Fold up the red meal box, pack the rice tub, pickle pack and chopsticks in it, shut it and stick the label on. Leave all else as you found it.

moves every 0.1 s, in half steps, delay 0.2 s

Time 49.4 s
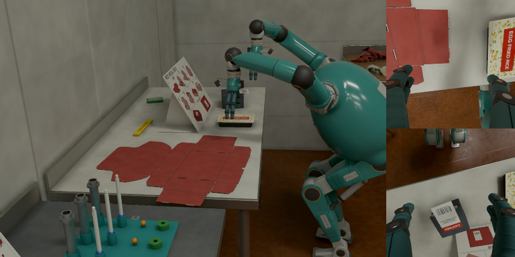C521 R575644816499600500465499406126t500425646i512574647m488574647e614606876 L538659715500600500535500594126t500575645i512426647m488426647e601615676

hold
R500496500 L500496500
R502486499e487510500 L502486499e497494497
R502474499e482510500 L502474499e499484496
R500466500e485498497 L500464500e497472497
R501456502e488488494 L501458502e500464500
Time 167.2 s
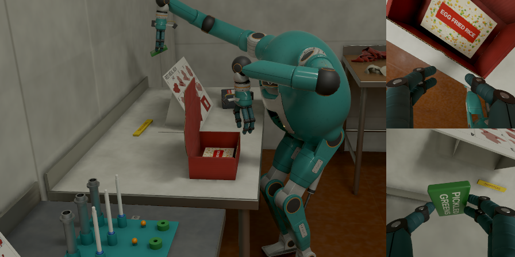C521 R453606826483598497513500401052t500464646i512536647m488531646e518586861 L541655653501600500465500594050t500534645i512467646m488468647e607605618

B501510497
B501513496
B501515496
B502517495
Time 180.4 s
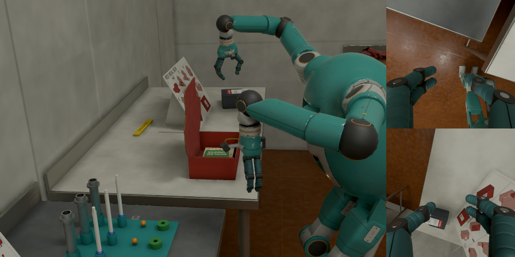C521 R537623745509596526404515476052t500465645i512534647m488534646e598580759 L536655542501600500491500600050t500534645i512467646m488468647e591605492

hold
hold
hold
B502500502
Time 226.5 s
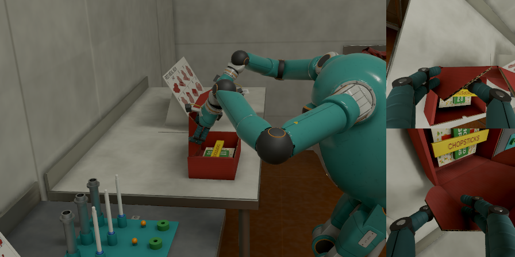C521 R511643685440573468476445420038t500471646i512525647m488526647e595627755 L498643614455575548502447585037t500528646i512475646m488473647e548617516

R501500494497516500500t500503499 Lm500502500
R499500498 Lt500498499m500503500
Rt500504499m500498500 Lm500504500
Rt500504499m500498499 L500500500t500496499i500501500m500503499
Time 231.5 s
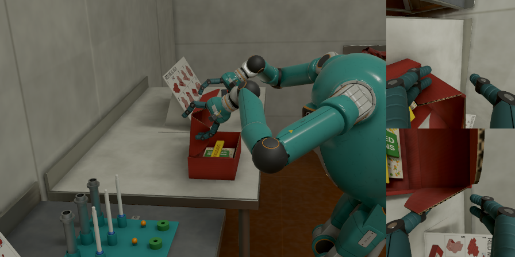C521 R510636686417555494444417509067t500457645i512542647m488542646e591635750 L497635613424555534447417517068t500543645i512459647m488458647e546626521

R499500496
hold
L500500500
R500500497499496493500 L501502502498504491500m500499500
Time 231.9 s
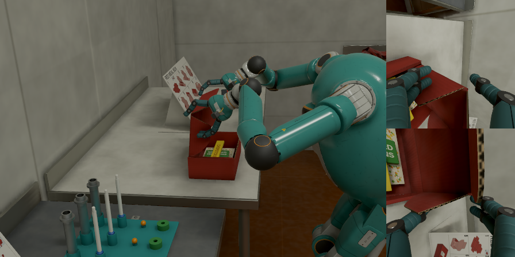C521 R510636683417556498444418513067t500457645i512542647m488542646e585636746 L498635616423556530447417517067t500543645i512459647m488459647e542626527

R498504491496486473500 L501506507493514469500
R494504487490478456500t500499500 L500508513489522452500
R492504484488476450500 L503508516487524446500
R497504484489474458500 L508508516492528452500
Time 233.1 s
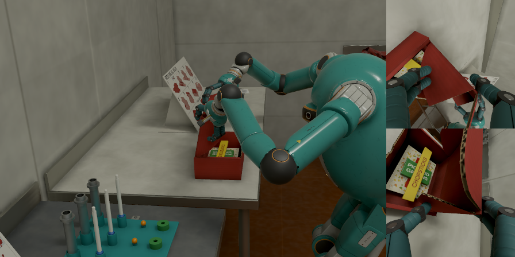C521 R517640676445561444433427487068t500457645i512543647m488542646e596642750 L507641620469563571448426543068t500543645i512458647m488457647e551632517

R525536493504452527500i500498500 L526534500513552528500m500501500
R521534491513454525500i500497500 L523534499502550532500
R516530492523456525500i500496500 L518532500491546536500
R515526496531460526500t500501500i500495500 L516526500482542538500
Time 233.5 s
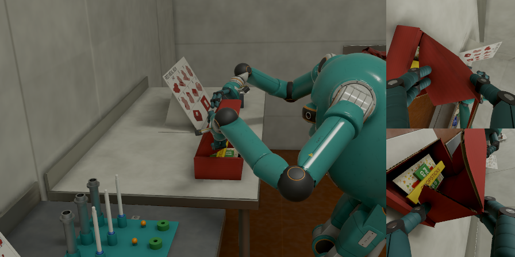C521 R522646674455551427454416470069t500457645i512545647m488542646e606651750 L513646620485549586478414546068t500543645i512458647m488457646e561642512

R513520497534462526500 L513522500475538539500m500502500
R510516497531470522500i500495500 L509516498477530535500
R505510496520484512500i500495500 L504508499485516520500
R502504499
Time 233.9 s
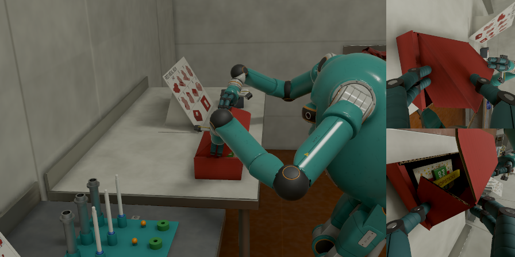C521 R526651673467558425484419444070t500456645i512544646m488542646e603650749 L517652620498558582519420557068t500543645i512458647m488457646e559643514

hold
hold
R494484521 L487480487
R489468543499500498500 L477462478
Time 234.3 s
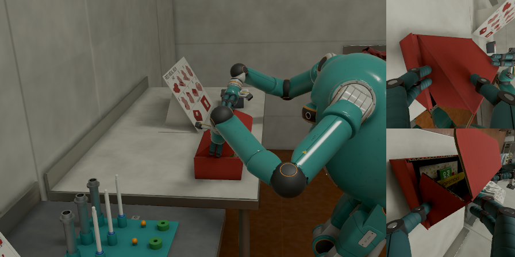C521 R526652673469563428492423436068t500457645i512542646m488542646e602648749 L518654620498563578529426560068t500543645i512458647m488458646e557641515

R491460546495506494500 L474458480490496500500
R498466538489514483500 L477462488477492498500
R511470527479526465500 L481462495465488495500
R523476515471536452500i500500501 L484464500457484494500
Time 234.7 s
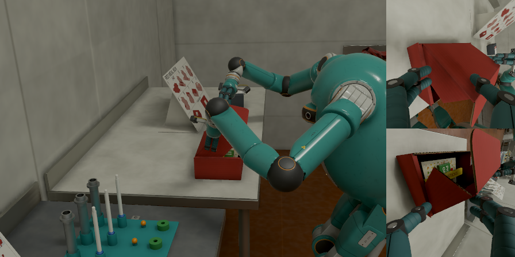C521 R525646681469562428487422439067t500457645i512540646m488542646e602645752 L513647616497567574528429565068t500543645i512458647m488458646e555636514

R526478510466542445500i500502500 L486464501452482495500
R526476510464542444500 L484468505453482497500
R527476511464542444500i500502500 L478484518459486500500
R529478510464542444500 L473504533464494503500
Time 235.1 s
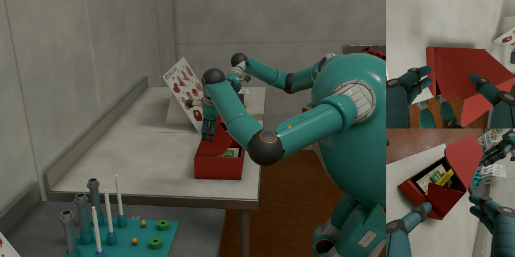C521 R529641684470557424450422461066t500457645i512540647m488542646e607643755 L510640616493585553518449584068t500543645i512458647m488458646e543621523

R528478508464542444500i500501500 L465526549469502507500
R526476507463542445500 L458540563476506509500
R523480497468538451500 L455548568479508512500
R516486482476530461500 L456550567480510514500
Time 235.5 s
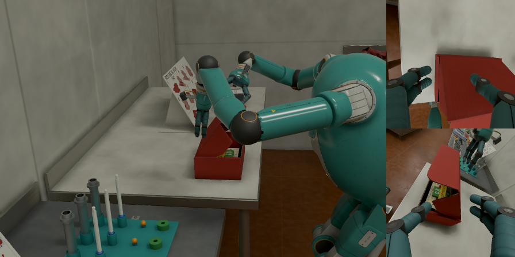C521 R535635686466548419413451507067t500457645i512542647m488542646e616640759 L502642623489596525515477596068t500543645i512458647m488458646e533613541

R505494455485518476500 L461554563483508514500
R493500431 L467558558485508513500
R488502419499500498500 L479566550489506512500
R487504418 L491570543493504513500
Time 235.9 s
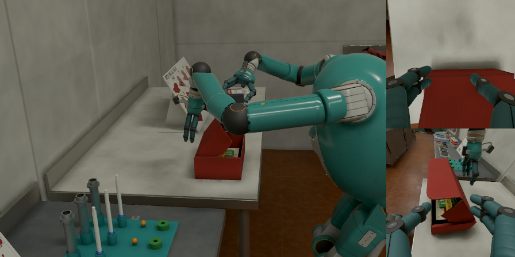C521 R538633679462545419408477530067t500457645i512542647m488542646e621636761 L493653637481598511522493597068t500543645i512458647m488458646e529614560

R489504416 L498572538494502512500
R489504424499500498500 L497566534494502512500
R493502454t500499500 L498542523
R497500484
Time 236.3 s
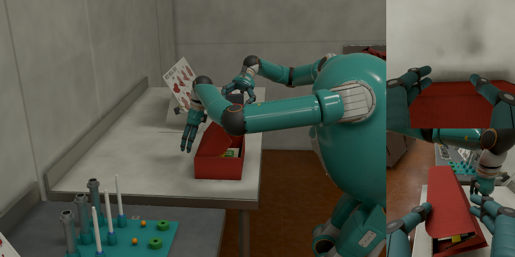C521 R535633661463544418407477530067t500457645i512542647m488542646e608636758 L491668646473596505525502597068t500543645i512458647m488458646e529619571

hold
L502500499
hold
hold
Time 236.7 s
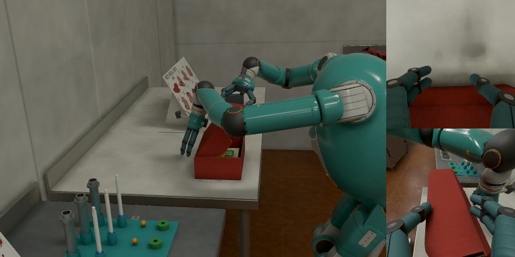C521 R534633657463544418407478530068t500457645i512542647m488542646e603637756 L491672648471596504526503597068t500543645i512458647m488458646e530621574

R500502500
hold
R498502501
hold
hold
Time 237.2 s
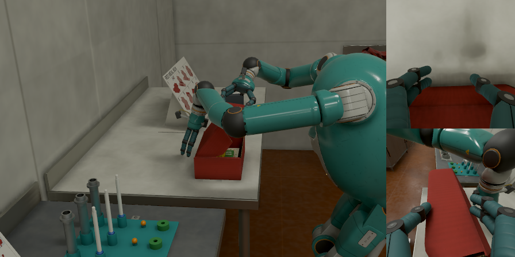C521 R534634657463544418407478530068t500457645i512542647m488542646e603637756 L491672648471596505526503597068t500543645i512458647m488458646e530621574

Rt500501500
R496504501498504494500 L503500500
R487510500490510482500 L509500498
R487518500 L513502497
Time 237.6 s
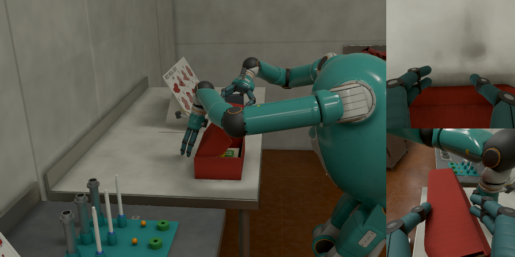C521 R534634657463544418407479531068t500457645i512542647m488542646e603637755 L491672648471596505526503597068t500543645i512458647m488458646e530621574

R496526498504498507500 L514502499
R503532495512488524500t500502500i500499500 L510500500
R506536495516484529500t500506500i500496500m500494500 L506500501
R505538496514486527500t500510499i500493499m500491500
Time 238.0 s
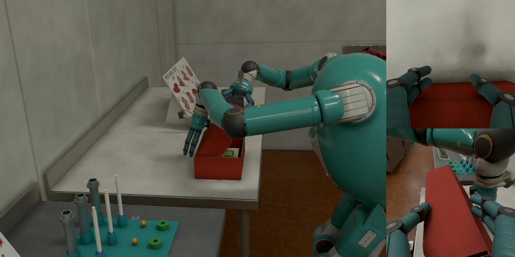C521 R533638657462544418407480532071t500455645i512542647m488545646e603639755 L494672648471596505526503597068t500543645i512458647m488458646e530621573

R499540498511490522500t500512499i500492499m500490500
R494540502508492516500t500507500i500496500m500493500
R489540506507494512500t500506500i500495500m500492500
R485540507502496506500t500504500i500497500
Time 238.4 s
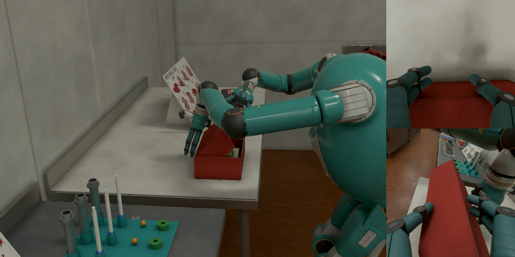C521 R533646656462544418410461521058t500462645i512535646m488540646e606644754 L494672648471596505526503597068t500543645i512458647m488458646e530621572

R482538510500500500500t500502500i500498500m500495500
R489536509t500501500i500501500m500497500
R502534506t500501500
R510528502t500501500m500498500
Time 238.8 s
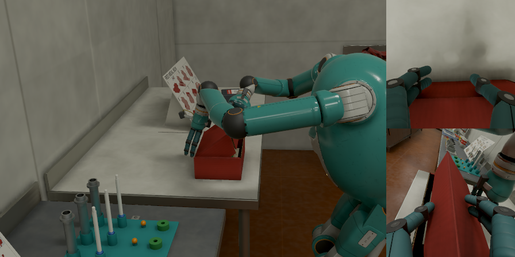C521 R530653658462544418412457518055t500463645i512532646m488538647e607648752 L494672648471596505526503597068t500543645i512458647m488458646e530621572

R506516501502500499500
Rt500502500
Ri500501501
hold
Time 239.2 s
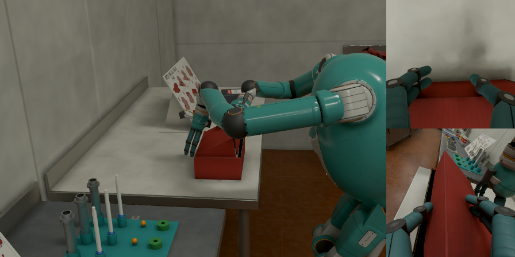C521 R532657658462544418412456517060t500461646i512533646m488541647e610650752 L494672648471596505526503597068t500543645i512458647m488458646e530621572

R500506500497504490500i500501500
R502504496491510474500t500502500
R503504495491516461500
R503504495493516457500
R501506494497514456500
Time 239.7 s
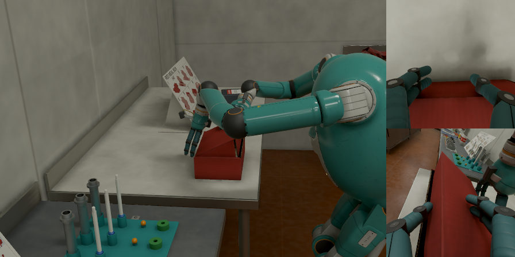C521 R532657657463544418409464521061t500460646i512534647m488541647e609650752 L494672648471596505526503597068t500543645i512458647m488458646e530621572

R501510494502514455500
R501512494503512456500
R499516496504510458500
R499518496505506468500t500497500i500507501m500500499
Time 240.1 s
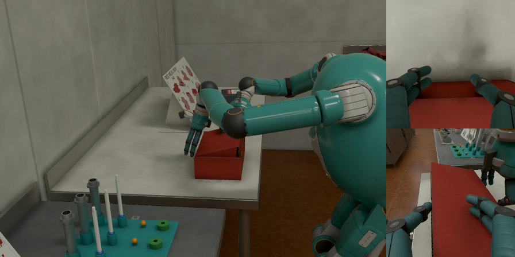C521 R533658656469553421406493532062t500459646i512535646m488542647e603646752 L494672648471596505526503597068t500543645i512458647m488458646e530621572

R500520497t500495500i500507501m500501500
R502516499501502494500i500506500m500502500
Rm500502501
R501510502
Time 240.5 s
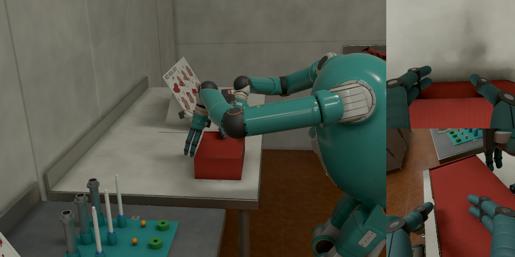C521 R533661655477561424408511537061t500460646i512537647m488540646e598644750 L494672648471596505526503597068t500543645i512458647m488458646e530621572

Ri500501500m500502501
Rm500503501
R502492509t500508500i500492500m500492501 L496484501
R505460525t500512500i500488500m500488501 L487456503
R505440550504500502500t500512500i500488500m500488500 L490428500
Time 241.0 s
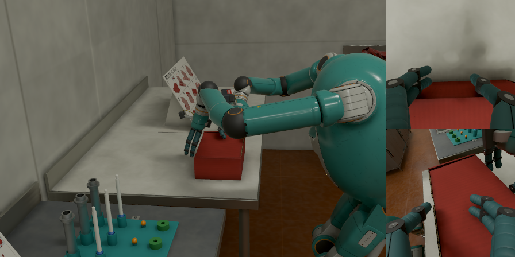C521 R533662655476561424408511538067t500457646i512542647m488540646e598644750 L494672648471596505526503597068t500543645i512458647m488458646e530621572

R510454579510500510500t500512500i500488500m500487500 L508414494
R515480601516502513500t500512500i500488500m500489500 L530430470500500497500
R520496616520502518500t500508498i500494499m500494499 L548462438498500491500
R519500621522502518500t500504500i500497500m500497500 L557488412497500487500
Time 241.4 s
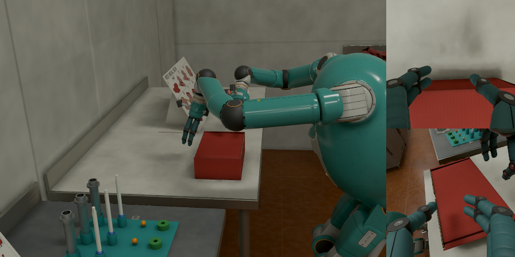C521 R534653663476563426408509538046t500468646i512531647m488530647e603637756 L493661648471596505526503597068t500543645i512458647m488458646e529614573

R517502623522502518500t500506498i500496499m500495499 L562498403497500487500e508488403
R517502623522502518500t500514496i500489497m500489497 L564504398497500487500e516486396
R519504624524504519500t500503499i500498499m500497499 L566504397497500484500
R518504627524504519500t500508497i500493498m500493498 L566504397497500484500
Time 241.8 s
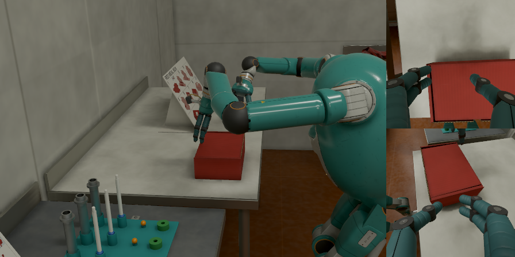C521 R538652693465570438409489540028t500478645i512523646m488522647e623625764 L505653631477597504526502597068t500543645i512458647m488458646e529611556

R519504624522502518500t500493503i500503502m500504502 L564504398497500484500
R519504624522502518500 L564504398497500484500
R520504626524504519500i500504502 L564504398496500485500
R520506626525504518500t500497501 L567504399496500485500
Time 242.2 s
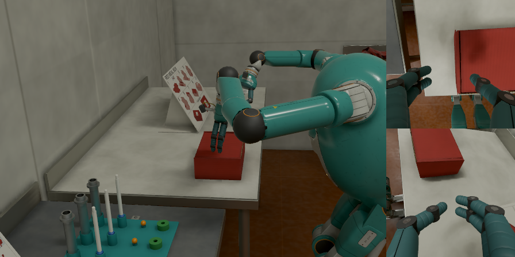C521 R541653720453574451412470537013t500486643i512516645m488515645e641619765 L519653609487599503526501596068t500543645i512458647m488458646e536610534

R520506626525504515500 L567502399497500484500
R520506626525504515500m500501500 L552502421497500487500
R519506624524504517500 L524502463
R517508625524504517500
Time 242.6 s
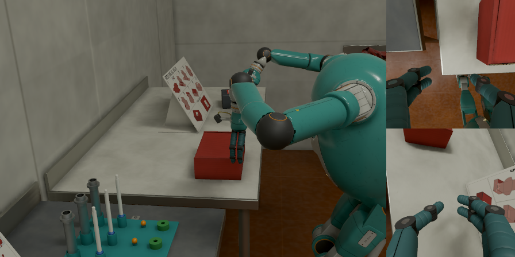C521 R545653747442574465419451532023t500479646i512520647m488519647e652626763 L534654586497600501526500596068t500543645i512458647m488458646e550606513

R517508625525504515500
R519506624525504515500
R519506621525504515500
R519506621525504515500e493512498
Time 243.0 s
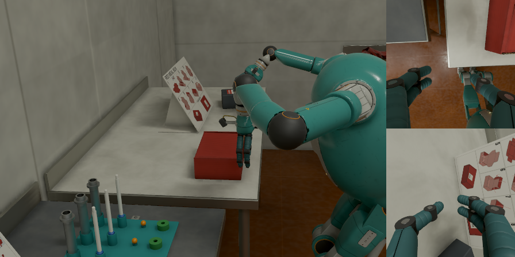C521 R548654775432571479426436523024t500479646i512520647m488520647e656632761 L537654582500600500527500596068t500543645i512458647m488458646e554604509

R517506623525504515500e486508501
R517506623525502515500e476508502
R516508621527502517500
R513506592520504512500
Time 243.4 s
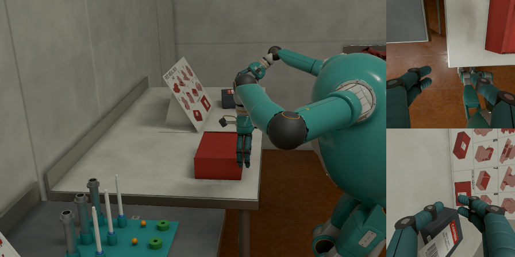C521 R552654802424564493435425512024t500479646i512520647m488520647e654634761 L537654582500600500527500596068t500543645i512458647m488458646e554605509

R507506543509504505500
hold
L502500499
R499500498500500500500
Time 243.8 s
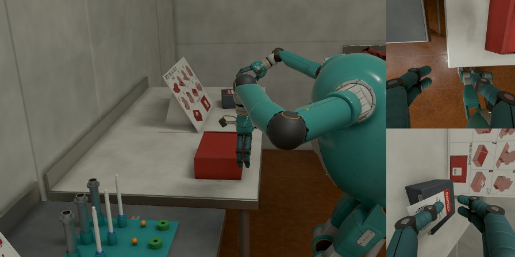C521 R555655822418558502442418502024t500479646i512520647m488520647e648636761 L537654582500600500527500596068t500543645i512458647m488458646e554604509

hold
hold
B498498500
B491492501
B481483502
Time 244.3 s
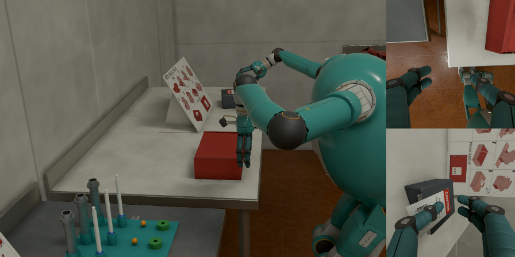C521 R555655822418557503443418502024t500479646i512520647m488520647e648636761 L537654582500600500527500596068t500543645i512458647m488458646e554604509

B473476502
R507502505 B468472502
B468472502
B472475502
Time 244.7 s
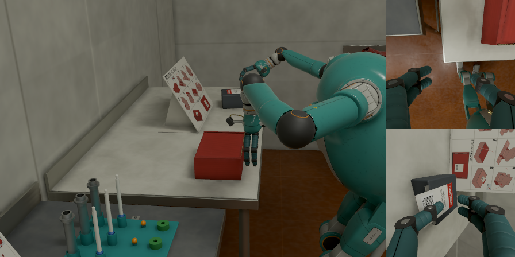C521 R562655826418558503442418501024t500479646i512520647m488520647e656636766 L545654586500600500526500597068t500543645i512458647m488458646e563604514

B479481502
B488489501
hold
hold
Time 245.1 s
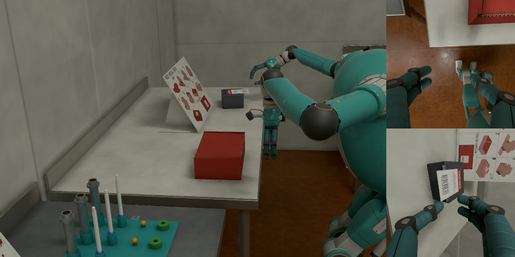C521 R575655835418557502443418501024t500479646i512520647m488520647e669636775 L560654594500600500526500597068t500543645i512458647m488458646e578604522

hold
hold
hold
hold
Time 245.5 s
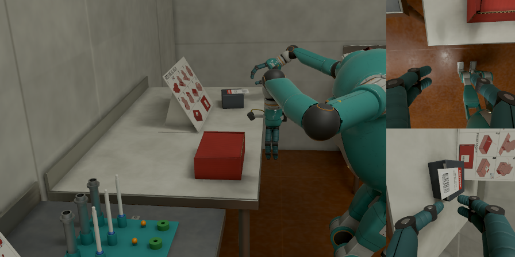C521 R575655835418558502442418501024t500479646i512520647m488520647e669636776 L560654594500600500526500597068t500543645i512458647m488458646e579604522

hold
R497520487
R498540476500498500500
R500548472
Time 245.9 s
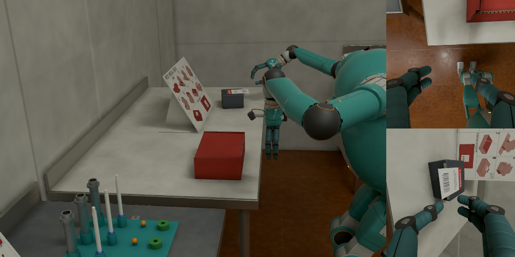C521 R576655835418557502443418501024t500479646i512520647m488520647e670636776 L561654595500600500526500597068t500543645i512458647m488458646e579604522

R496544473500498500500
R485536481
R474526493500498500500
R469514497
